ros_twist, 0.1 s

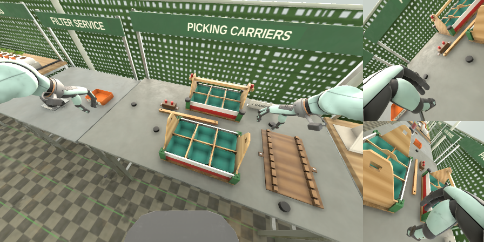R 474 -358 178, 2 3 -100, 72 70 3, 47, tips 13 10 105, 18 69 106, 3 69 106. L 503 360 240, 0 0 -100, -94 34 0, 18, tips 13 -24 105, 18 -55 105, 3 -54 105. Base. Head 0 42. Camera 135 0 578, 66 0 -75, 0 -100 0

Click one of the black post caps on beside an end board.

right_twist: {linear: {x: 0.114, y: -0.158, z: -0.077}, angular: {x: 0.00, y: 0.03, z: -0.72}}
right_gripper: {position: 0.047}
right_thumb: {thumb_x: 0.000, thumb_y: 0.000, thumb_z: 0.000}
right_index: {index_x: 0.000, index_y: 0.000, index_z: 0.000}
right_middle: {middle_x: 0.000, middle_y: 0.000, middle_z: 0.000}
left_twist: {linear: {x: 0.000, y: 0.000, z: 0.000}, angular: {x: 0.00, y: 0.00, z: 0.00}}
left_gripper: {position: 0.018}
left_thumb: {thumb_x: 0.000, thumb_y: 0.000, thumb_z: 0.000}
left_index: {index_x: 0.000, index_y: 0.000, index_z: 0.000}
left_middle: {middle_x: 0.000, middle_y: 0.000, middle_z: 0.000}
cmd_vel: {linear: {x: 0.000, y: 0.000}, angular: {z: 0.00}}
head: {pan: 0.00, tilt: 0.00}
